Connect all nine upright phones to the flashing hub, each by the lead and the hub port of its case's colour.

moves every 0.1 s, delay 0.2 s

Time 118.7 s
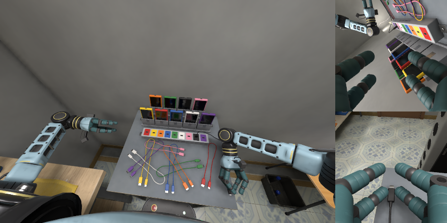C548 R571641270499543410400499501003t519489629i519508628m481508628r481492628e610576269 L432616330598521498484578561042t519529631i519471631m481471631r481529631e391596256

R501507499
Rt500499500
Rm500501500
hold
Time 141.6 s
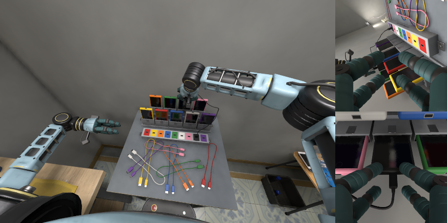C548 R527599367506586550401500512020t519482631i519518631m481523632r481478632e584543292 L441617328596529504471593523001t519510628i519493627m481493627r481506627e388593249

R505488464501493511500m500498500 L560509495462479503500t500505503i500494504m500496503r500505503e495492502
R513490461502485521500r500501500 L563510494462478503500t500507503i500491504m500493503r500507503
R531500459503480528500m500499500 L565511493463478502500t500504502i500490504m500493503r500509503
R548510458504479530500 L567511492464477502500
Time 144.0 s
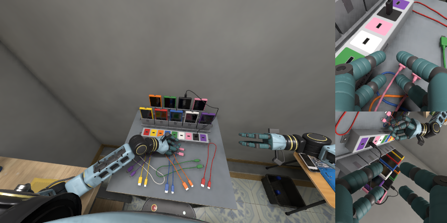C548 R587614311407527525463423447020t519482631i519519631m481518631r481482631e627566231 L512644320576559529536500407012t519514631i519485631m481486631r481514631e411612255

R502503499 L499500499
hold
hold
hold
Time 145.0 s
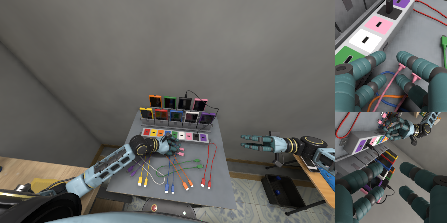C548 R589617311405521522470422445020t519482631i519519631m481518631r481482631e625571232 L512645320575559529536500407012t519514631i519485631m481486631r481514631e411612255

hold
hold
L500500499
L501501499
L502503500501500499500
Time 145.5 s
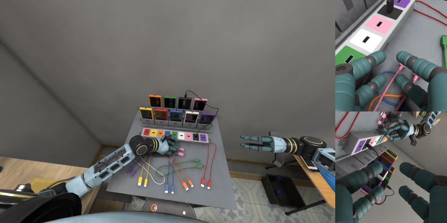C548 R589617311405521522470422445020t519482631i519519631m481518631r481482631e625571232 L511645320575559529536500407012t519514631i519485631m481486631r481514631e411612255

L502505500
L501505500
L500505499
L499504499
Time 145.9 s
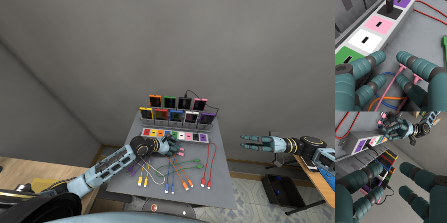C548 R589617311405521522470422445020t519482631i519519631m481518631r481482631e625571232 L512646320576558530537500407012t519514631i519485631m481486631r481514631e412613255

L499504499
L499504499
hold
L499500499
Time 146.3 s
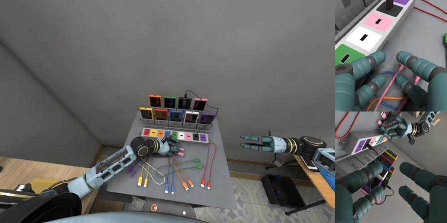C548 R589617311405521522470422445020t519482631i519519631m481518631r481482631e625571232 L512648320576558530536500407012t519514631i519485631m481486631r481514631e412613254

hold
hold
Lm500501499
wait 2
Lm500501500r500499500
Lm500511497r500489497
hold
Lr500483493
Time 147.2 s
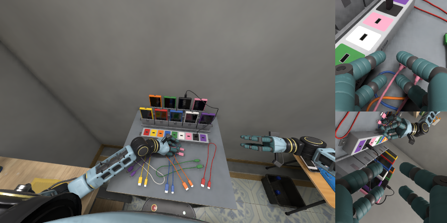C548 R589617311405521522470422445020t519482631i519519631m481518631r481482631e625571232 L512648320576558530536500407012t519514631i519485631m481487631r481513631e412613255

L499499499m500505498r500482491
Lr500479488
Lr500485492
Lm500506498r500493497
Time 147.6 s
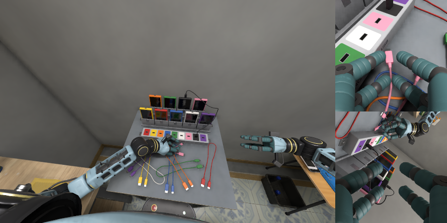C548 R589617311405521522470422445020t519482631i519519631m481518631r481482631e625571232 L512648320576558530536500407012t519514631i519485631m481492630r481508630e412613254

Lr500497498
hold
Lr500497499
hold
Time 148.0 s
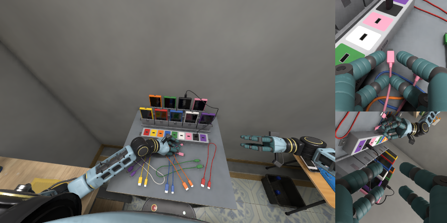C548 R589617311405521522470422445020t519482631i519519631m481518631r481482631e625571232 L512648320576558530536500407012t519514631i519485631m481491630r481506629e412613254

hold
L498489499
L495479499
L490466501
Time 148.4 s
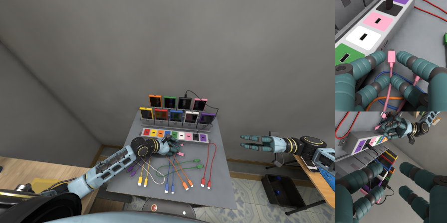C548 R589617311405521522470422445020t519482631i519519631m481518631r481482631e625571232 L512648320576558530536500407012t519514631i519485631m481491630r481506630e412613254

L485459504
L481455508
L478455511r500497498
L476457514500501500500
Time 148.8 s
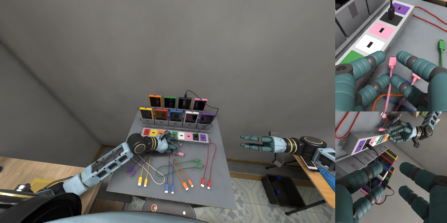C548 R589617311405521522470422445020t519482631i519519631m481518631r481482631e625571232 L509637321575558530537500407012t519514631i519485631m481491630r481506630e408610256

L474459517
L472462519
L470465522
L469468525
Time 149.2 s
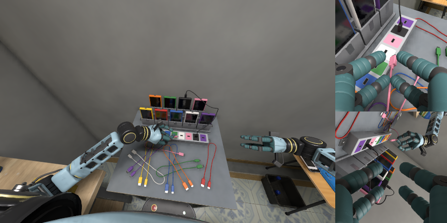C548 R589617311405521522470422445020t519482631i519519631m481518631r481482631e625571232 L501622326575559529536500407012t519514631i519485631m481492630r481507629e402605261

L469472527
L472478525
L478484520
L486491512
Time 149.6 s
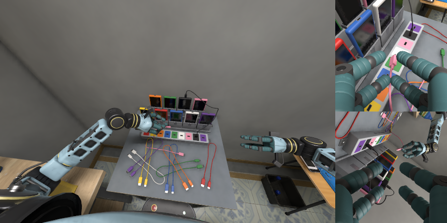C548 R589617310405521522470422445020t519482631i519519631m481518631r481482631e626571232 L491612334576559529536500407012t519514631i519485631m481492630r481507629e398599266

hold
hold
L499499499
hold
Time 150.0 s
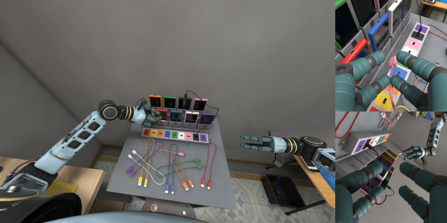C548 R589617310405521522470422445020t519482631i519519631m481518631r481482631e626571232 L487609339576559529536500407012t519514631i519485631m481492630r481507629e397598267

hold
hold
hold
hold
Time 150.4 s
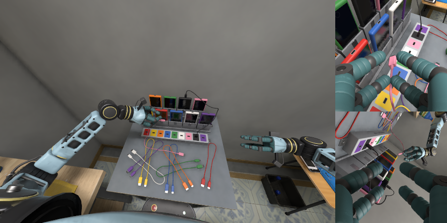C548 R589617310405521522470422445020t519482631i519519631m481518631r481482631e626571232 L487609339576559529536500407012t519514631i519485631m481492630r481507629e397598267

L499500498
hold
L499500499
hold
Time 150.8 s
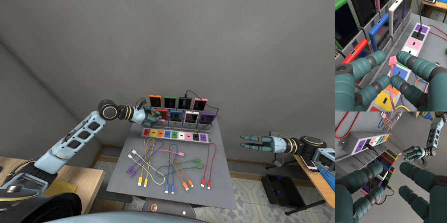C548 R589617310405521522470422445020t519482631i519519631m481518631r481482631e626571232 L487609339576559529536500407012t519514631i519485631m481492630r481507629e397598267

hold
hold
L488501497500501500500
L476503495500502500500
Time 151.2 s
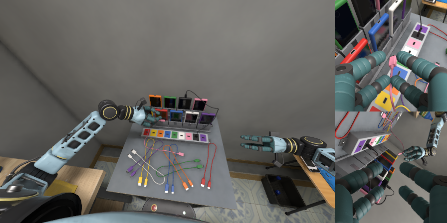C548 R589617310405521522470422445020t519482631i519519631m481518631r481482631e626571232 L487609339576559529536500407012t519514631i519485631m481492630r481507629e397598267

L461509492500504500500
L453516490500506500500
L450524490500507500500
L452531490500509500500
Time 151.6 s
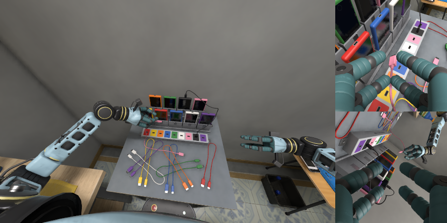C548 R589617310405521522470422445020t519482631i519519631m481518631r481482631e625571232 L479611337576558527533500406012t519514631i519485631m481492630r481507629e391594261

L456537490500510499500
L460542490500511499500
L464547491500511499500
L468550492500511499500
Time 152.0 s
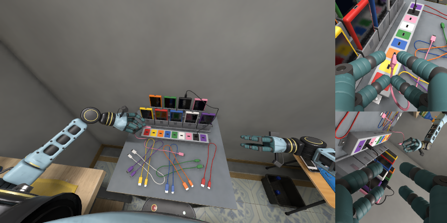C548 R589617311405521522470422445020t519482631i519519631m481518631r481482631e626571232 L463621334579558519523500403012t519514631i519485631m481492630r481507629e388593253

L471552493500511499500
L474551495500511499500
L479541497500509500500
L485529498500507500500
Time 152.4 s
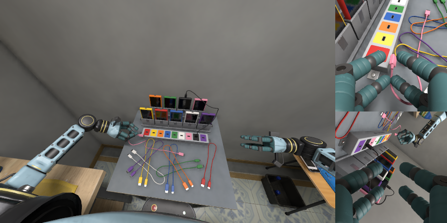C548 R589617311405521522470422445020t519482631i519519631m481518631r481482631e626571232 L453638331582556509511500401012t519514631i519485631m481492630r481507629e391597253

L491515499
hold
hold
L499500499
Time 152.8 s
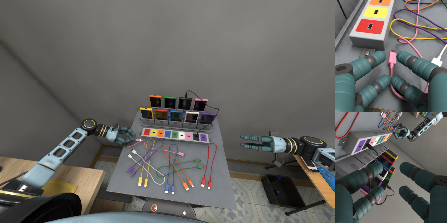C548 R589617310405521522470422445020t519482631i519519631m481518631r481482631e626571232 L448648331583556502503500400012t519514631i519485631m481492630r481507629e394599255

hold
hold
hold
hold
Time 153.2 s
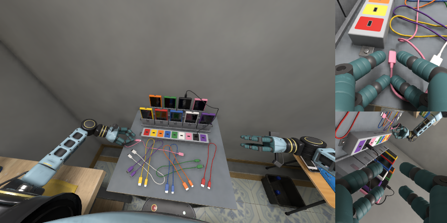C548 R589617310405521522470422445020t519482631i519519631m481518631r481482631e626571232 L447648331583556502503500400012t519514631i519485631m481492630r481507629e394599256

hold
hold
hold
hold
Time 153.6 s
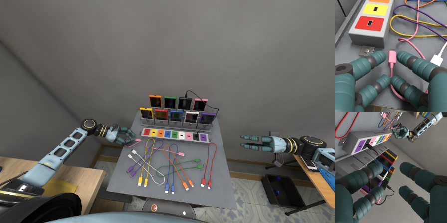C548 R589617310405521522470422445020t519482631i519519631m481518631r481482631e626571232 L447648331583556502503500400012t519514631i519485631m481492630r481507629e394599256

hold
hold
hold
hold
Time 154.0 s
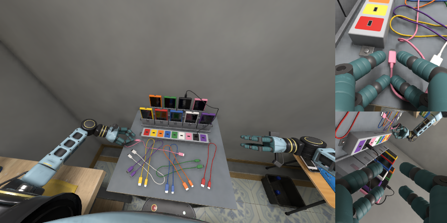C548 R589617310405521522470422445020t519482631i519519631m481518631r481482631e626571232 L447648331583556502503500400012t519514631i519485631m481492630r481507629e394599256

hold
Lm500501499r500501500
Lt500504500i500496500m500488501r500514502
Lm500486501r500516502
